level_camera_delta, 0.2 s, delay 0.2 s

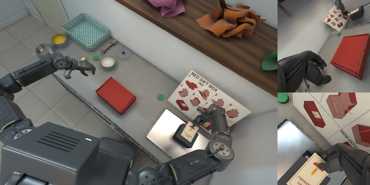R 445 882 162, -46 64 -61, 39 77 51, 0, tips 13 33 104, 20 43 105, 5 43 104, -9 34 52, -18 33 48. L -248 756 455, 8 100 4, -92 9 -38, 26, tips 12 -20 105, 17 -59 106, 4 -59 105, -10 -59 102, -23 -61 92. Base. Camera 967, 8 91 41, 100 -8 0

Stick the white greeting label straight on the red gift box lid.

R504486505500500500500t502516493i498493497m500494497r500500497l500500498 L500500500500500500501t500500500i500500500m500500500r500500500l500500500 B500500500
